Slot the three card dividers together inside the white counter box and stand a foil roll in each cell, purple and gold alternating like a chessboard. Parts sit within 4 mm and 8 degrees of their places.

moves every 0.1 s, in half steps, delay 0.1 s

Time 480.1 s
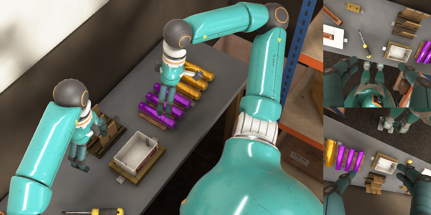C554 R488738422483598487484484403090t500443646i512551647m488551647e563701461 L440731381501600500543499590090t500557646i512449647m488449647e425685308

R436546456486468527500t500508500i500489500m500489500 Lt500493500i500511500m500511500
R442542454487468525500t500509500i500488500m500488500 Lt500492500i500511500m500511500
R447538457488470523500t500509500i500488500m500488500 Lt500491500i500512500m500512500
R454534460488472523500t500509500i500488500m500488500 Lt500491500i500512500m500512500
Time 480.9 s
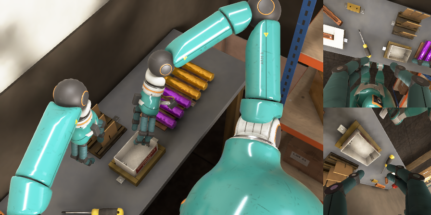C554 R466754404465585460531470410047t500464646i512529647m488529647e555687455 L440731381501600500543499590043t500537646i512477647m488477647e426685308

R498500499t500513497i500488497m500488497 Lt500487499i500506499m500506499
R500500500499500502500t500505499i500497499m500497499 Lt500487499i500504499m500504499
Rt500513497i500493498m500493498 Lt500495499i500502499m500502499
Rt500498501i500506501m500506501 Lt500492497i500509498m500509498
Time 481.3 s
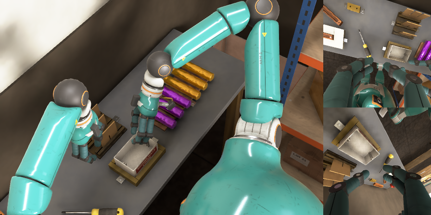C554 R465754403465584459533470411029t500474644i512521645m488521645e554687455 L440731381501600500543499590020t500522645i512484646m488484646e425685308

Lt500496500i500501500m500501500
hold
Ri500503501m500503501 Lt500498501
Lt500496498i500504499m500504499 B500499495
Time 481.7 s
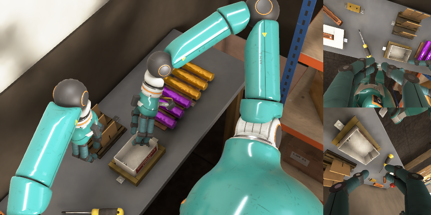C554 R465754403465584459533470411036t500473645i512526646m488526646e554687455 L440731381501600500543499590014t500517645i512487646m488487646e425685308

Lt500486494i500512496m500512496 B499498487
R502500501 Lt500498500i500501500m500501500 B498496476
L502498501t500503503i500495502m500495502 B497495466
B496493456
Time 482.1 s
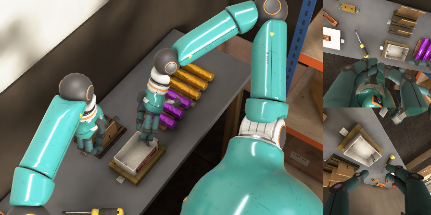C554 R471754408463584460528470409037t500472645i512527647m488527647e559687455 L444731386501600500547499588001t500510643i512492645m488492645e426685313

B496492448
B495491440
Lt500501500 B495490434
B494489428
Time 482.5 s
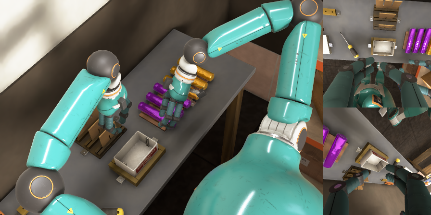C554 R488754420457584467513470406037t500472645i512527647m488527647e582687452 L458731403501600500561499579012t500515646i512486647m488486647e428685332

B494489424
B493488422
B493488422
B494488422
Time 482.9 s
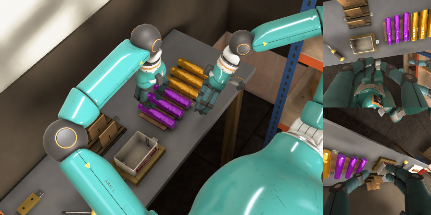C554 R516754431450584478490469405037t500472645i512527647m488527647e614688441 L483731422501600500578499563013t500516646i512486647m488486647e437685360

B494488423
B494489426
B494490431
B494490436
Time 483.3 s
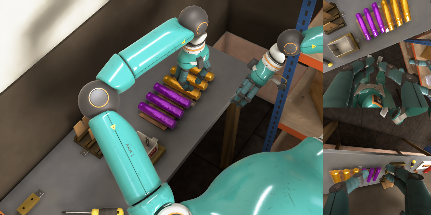C554 R546754436446584490469469410037t500472645i512527647m488527647e644688423 L512731435501600500590500543013t500516646i512486647m488486647e453685385

B495491443
B496493450
B497494460
B498495469
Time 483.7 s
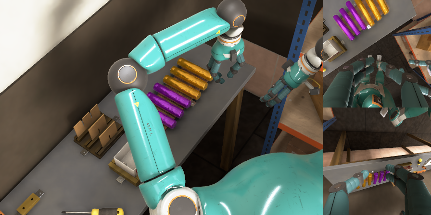C554 R568754435445584499454469416037t500472645i512527647m488527647e663688404 L534731439501600500596500527013t500516646i512486647m488486647e468685401

B499497479
B499498489
hold
hold
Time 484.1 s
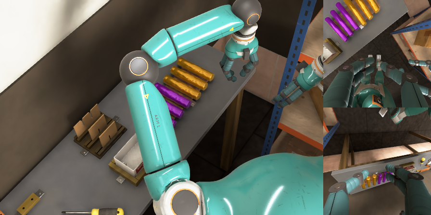C554 R575754434446584502450470419037t500472645i512527647m488527647e670687396 L541731440501600500598499522013t500516646i512486647m488486647e475685407

hold
hold
hold
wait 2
R500502500503496501500
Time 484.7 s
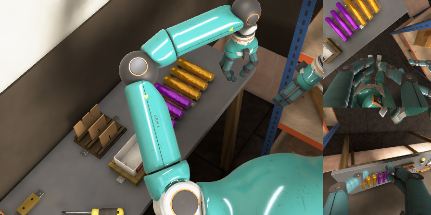C554 R574754434446584502450470419037t500472645i512527647m488527647e669687397 L540731440501600500597499522013t500516646i512486647m488486647e475685407

R501504502505492502500
R503506501506490503500
R503508501508488503500
R503510501511484503500
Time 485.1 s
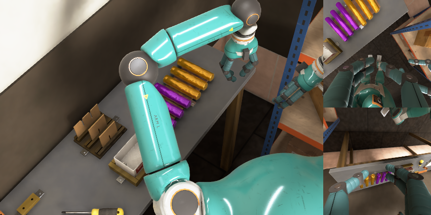C554 R575755434444583502455472415037t500472645i512527647m488527647e670689397 L540731440501600500597499522013t500516646i512486647m488486647e475685407

R504510500514480504500
R504512500516478505500
R504514500519476506500
R504516500522474507500
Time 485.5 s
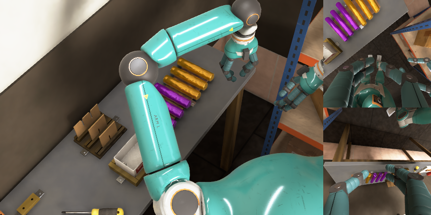C554 R575758434441581502470481406037t500472645i512527647m488527647e673693397 L541731440501600500597499522013t500516646i512486647m488486647e475685407

R506518499523470508500
R506518499525468509500
R506518499529468507500
R506520499531468508500
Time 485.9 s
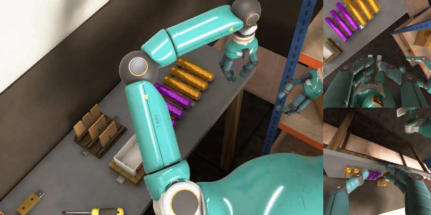C554 R576761434435576503493498400037t500472645i512527647m488527647e677699396 L541731440501600500597499522013t500516646i512486647m488486647e475685407

R505522497534466509500
R505520497537464510500
R504520495540464508500
R504522495543464509500
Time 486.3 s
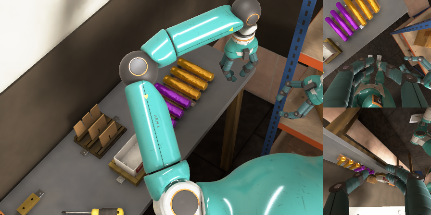C554 R578766434429570504518524405037t500472645i512527647m488527647e681706394 L540731440501600500597499522013t500516646i512486647m488486647e475685407

R503522494545464508500
R505522493548464509500
R505520493548466509500e518550479
R505518493549466508500e516542478
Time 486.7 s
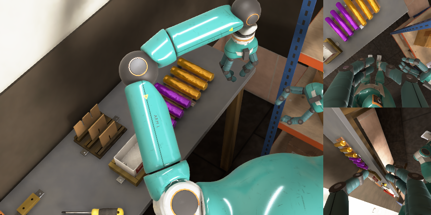C554 R578770433423563508539556427037t500472645i512527647m488527647e686716390 L540731440501600500597499522013t500516646i512486647m488486647e475685407

R504518491553468506500e514540475
R503518494555474510500e516550467
R501510511542496523500e514570459
R500500538509530543500e513594452
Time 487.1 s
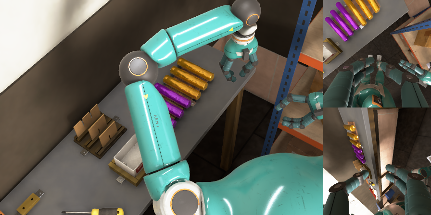C554 R579773432416552514544581462037t500472645i512527647m488527647e689726384 L540731440501600500597499522013t500516646i512486647m488486647e475685407

R503496557477556560500e504604452
R507498564461562568500e495608455
R513508559458558567500e483606459
R515518553458554565500e475604461
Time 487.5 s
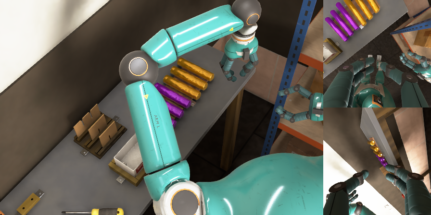C554 R580772445412518544488580442037t500472645i512527647m488527647e690748374 L541731440501600500597499522013t500516646i512486647m488486647e475685407

R514528547457550564500e466600466
R511536537457546564500e460592471
R505542527459542560500e456586473
R499548519459538555500e451580476
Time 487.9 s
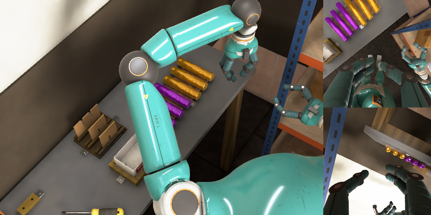C554 R583779455430498571434539436037t500472645i512527647m488527647e683770367 L540731440501600500597499522013t500516646i512486647m488486647e475685407

R492550511460534553500e449572480
R485552506463530549500e445566481
R479552500464526544500e444558484
R474548493467524540500e446550488
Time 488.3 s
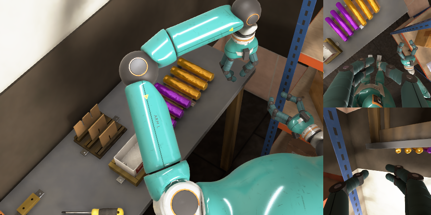C554 R582790458451498587413491451037t500472645i512527647m488527647e671787362 L541731440501600500597499522013t500516646i512486647m488486647e475685407

R471544488469520536500e450544490
R468538487472518533500e452538491
R470534486476514528500e456532494
R470528486479512525500e461526494
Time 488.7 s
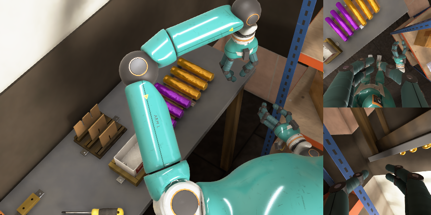C554 R576799456464507593414458470037t500472645i512527647m488527647e660797359 L540731440501600500597499522013t500516646i512486647m488486647e475685407

R472524485482510521500e466522495
R475518486486508516500e471516497
R481516490489506513500e478512498
R487508493493504508500
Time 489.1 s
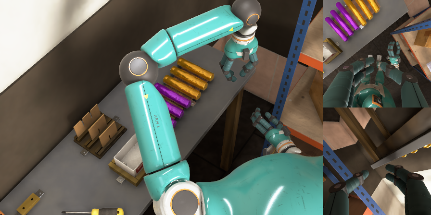C554 R570805453469514594420443482037t500472645i512527647m488527647e652802358 L540731440501600500597499522013t500516646i512486647m488486647e475685407

R493504495496502505500
hold
hold
hold
R489492506499498498500 L485504501
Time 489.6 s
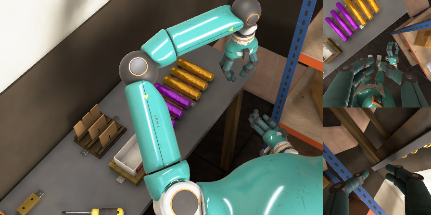C554 R569806452470516594421440485037t500472645i512527647m488527647e649803357 L540731440501600500597499522013t500516646i512486647m488486647e475685407

R477478512498498496500 L466508500
R460460523494496492500 L435514500
R445446529487492484500 L406516502500502500500
R428434535481486476500e446498646 L385518504498506501500
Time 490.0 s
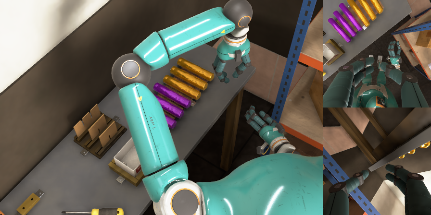C554 R564801455469519593420442485037t500472645i512527647m488527647e647805364 L533733440501600500597499522013t500516646i512486647m488486647e468687405

R418426541474482468500e419486667 L378518503498512501500
R414422543469474462500e394466671 L382516503498518501500
R410420543464466458500e380436672 L388514502498524501500
R408422544462458454500 L388518502496530502500
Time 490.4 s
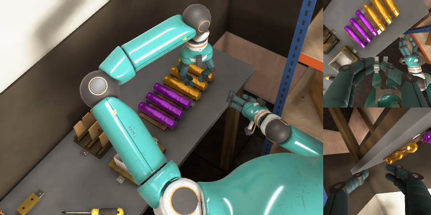C554 R547786463463542583411459482037t500472645i512527647m488527647e630802398 L507737441501600499599500514013t500516646i512486647m488486647e449692397

R406422545459450452500 L386520503497532504500
R411428542458446454500 L391522503496534502500e452518455
R425440533461446464500e415368588 L400522503496532502500
R435454527462448470500e446364569 L411522502496530502500
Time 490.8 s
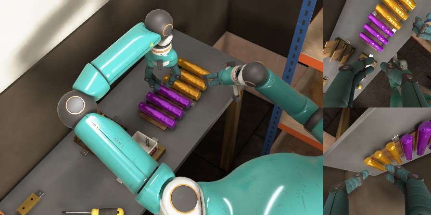C554 R528770472461576552411482458037t500472645i512527647m488527647e604777430 L483741441499600497600501490013t500516646i512486647m488486647e436697387

R446464526466452475500e463364554 L417526501496528502500
R456474523470456482500e467380536 L418528503498526501500
R461482520472460485500e452402516 L420528502498526501500
R466488518477468490500 L413534503498528501500
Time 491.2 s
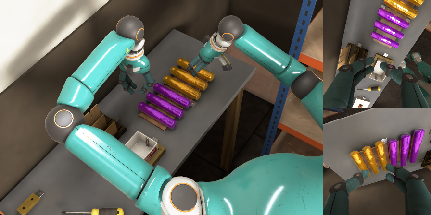C554 R516762476465592515428484432037t500472645i512527647m488527647e594748442 L463747442498600495595501469013t500516646i512486647m488486647e430701380

R470494511483476493500 L395542503496534502500
R480500508491486496500 L384548502496534502500
L382552503498528501500
L395554503498520501500
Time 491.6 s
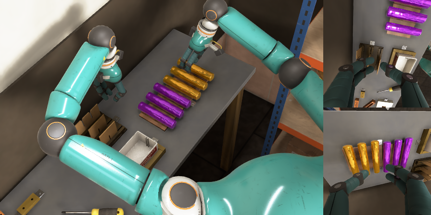C554 R509760479469595496441477423037t500472645i512527647m488527647e582736441 L441756442496600494586500448013t500516646i512486647m488486647e425706374

L412558501498512501500
L440554502500508500500
L471542501
R500500500 L494526501
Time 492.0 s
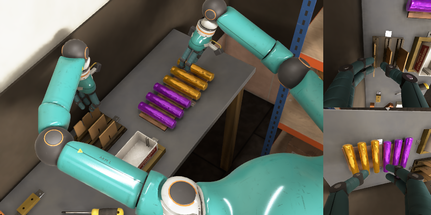C554 R509760479469595496441478422037t500472645i512527647m488527647e582736441 L422768442495600493579500439013t500516646i512486647m488486647e422712372

L502512499
L502502499
hold
hold
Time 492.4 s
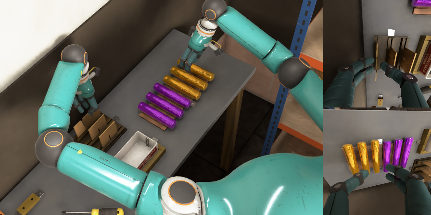C554 R509760479469595496441478423037t500472645i512527647m488527647e582736441 L421771442495600494579500439013t500516646i512486647m488486647e422713372

L499516498498498501500
L495530496
L495536496e499504498
L499532498t500495500i500505500m500505500
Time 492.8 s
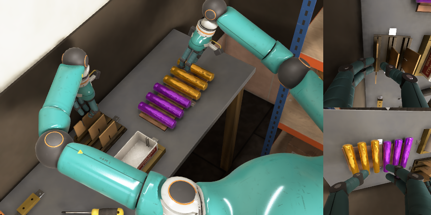C554 R509760479469595496441478423037t500472645i512527647m488527647e582735441 L420776441495600493580500440013t500516646i512486647m488486647e422714371

L502520499
L500512500t500495500i500506500m500506500
Lt500495500i500506500m500506500
L500500500t500495500i500506500m500506500
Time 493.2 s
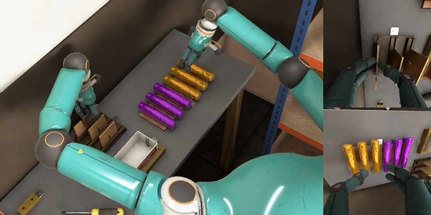C554 R509760479469595496441478423037t500472645i512527647m488527647e582735441 L420779442495600493580500440003t500510646i512491647m488491647e422714372

Lt500498499i500502499m500502499
Lt500495497i500503497m500503497
L500498500t500492495i500505496m500505496
L500484500t500492496i500506497m500506497
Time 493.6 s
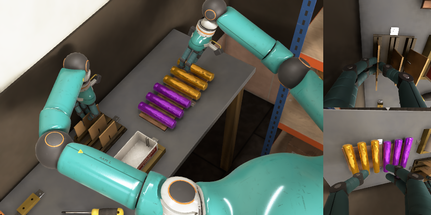C554 R509760479469595496441478423037t500472645i512527647m488527647e582735441 L420779441495600493580500440000t500509645i512492646m488492646e422714372

L500466500
L504436495
L512412489
L533414473499500503500
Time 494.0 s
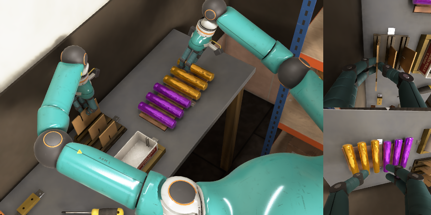C554 R509760479469595496441478423037t500472645i512527647m488527647e582735441 L421769441495600493580500440000t500508645i512492646m488493646e422712371

L556432457498500505500
L580460437498500505500
L596482425498502505500
L601496417498502505500
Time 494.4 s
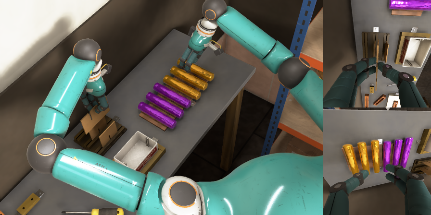C554 R509760479469595496441478423037t500472645i512527647m488527647e582735441 L438756428490599493579503439000t500508645i512492646m488493646e420706362

L602500419497500504500e498484474
L596508425497500504500
L584514433
L557520454497500499500
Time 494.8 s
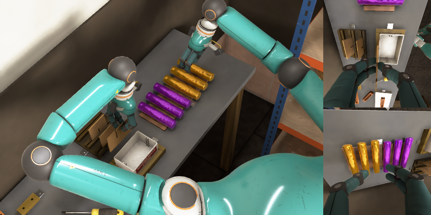C554 R509760479469595496441478423037t500472645i512527647m488527647e582736441 L456757413486599492579506438000t500508645i512492646m488493646e420704358

L531524477
L511518492
hold
hold
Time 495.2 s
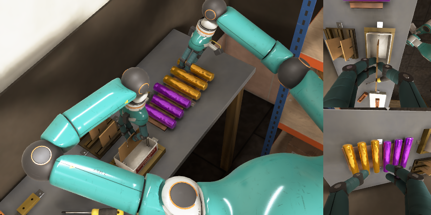C554 R509760479469595496441478423037t500472645i512527647m488527647e582735441 L462761408486599491579505438000t500508645i512492646m488493646e420704359

hold
L503506505
L506510511
L508514511497500499500
L507516510
